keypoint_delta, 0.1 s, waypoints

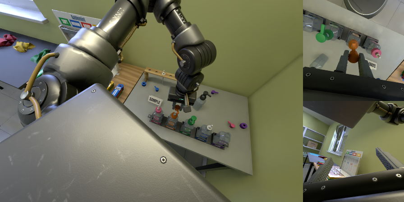R -55 444 123, -53 -50 68, 83 -47 29, 110. L 129 490 287, 0 100 0, -97 0 24, 25. Base. Head 43 56. Camera 707, 0 83 55, 100 0 0

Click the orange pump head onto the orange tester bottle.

R500501500501498500501498500 L502537500509500497489500502 B500500499 E497500
